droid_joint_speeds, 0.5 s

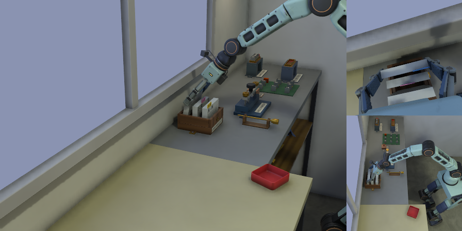R joints 20 45 0 83 8 16 -12, 733 -242 915, 57 -16 -80, -27 -96 1, 124. Torso joints 323. Base. Camera 513 1439 1551, 16 -91 -39, -98 -17 0

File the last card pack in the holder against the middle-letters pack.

[-0.09, 0.26, -0.12, -0.50, -0.04, 0.57, 0.11, 0.16, 0.000, 0.000, 0.000, 0.000]
